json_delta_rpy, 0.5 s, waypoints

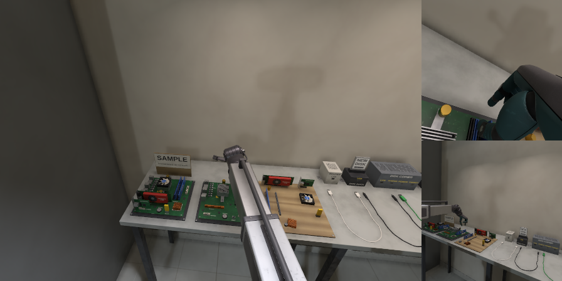R 847 61 91, 0 1 -100, 92 -38 0, 10, tips 16 27 122, 15 68 123, 6 36 84, -9 32 78, -18 32 70. Base. Camera 44 173 782, 85 1 -52, 2 -100 0

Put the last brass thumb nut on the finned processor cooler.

{"arm": {"position": {"x": -7.6, "y": -92.4, "z": 7.0}, "rotation": {"roll": -0.4, "pitch": -0.1, "yaw": -37.1}, "grip": 0.10, "thumb": {"thumb_x": -0.1, "thumb_y": 0.4, "thumb_z": 0.0}, "index": {"index_x": 0.0, "index_y": -0.2, "index_z": 0.0}, "middle": {"middle_x": 0.0, "middle_y": -0.1, "middle_z": 1.8}, "ring": {"ring_x": 0.2, "ring_y": -0.4, "ring_z": -0.5}, "little": {"little_x": 0.1, "little_y": 0.1, "little_z": 0.8}}}
